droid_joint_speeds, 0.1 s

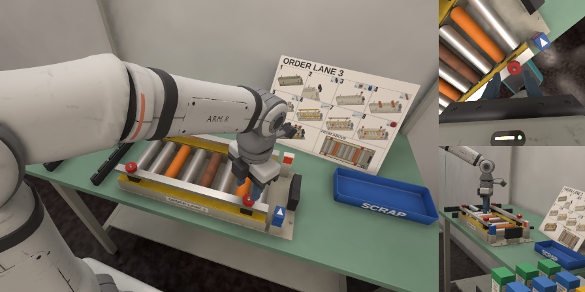R joints 29 1 117 0 62 5, 399 -185 149, 0 0 -100, -54 -84 0, 42. Torso joints 387. Base. Camera 68 -235 616, 66 25 -71, 36 -93 1

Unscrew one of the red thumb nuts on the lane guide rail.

[0.04, 0.12, 0.19, 0.00, -0.34, 0.44, 0.61, 0.000, 0.000, 0.000, 0.00]
